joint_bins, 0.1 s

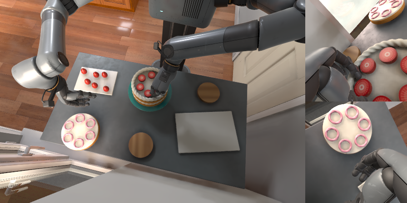R joints 52 65 -38 93 92 -101 101, 577 -260 1027, -32 67 -67, 28 -61 -74, 49, tips 17 14 124, 27 80 124, 6 80 124, -16 80 121. L joints 110 50 -105 123 -120 57 -85, 434 -4 967, 0 0 -100, -97 24 1, 21, tips 16 -19 123, 26 -70 125, 6 -44 65, -13 -42 58. Torso joints 673. Base. Camera 710 49 1614, -31 -9 -95, -27 96 0

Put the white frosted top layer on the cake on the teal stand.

128 128 128 128 128 128 128 129 128 128 128 128 128 128 128 128 128 128 128 128 131 131 129 129 133 128 124 95 128 129 128 128 127 128 128 128 129 128 128 129 129 128 128 128
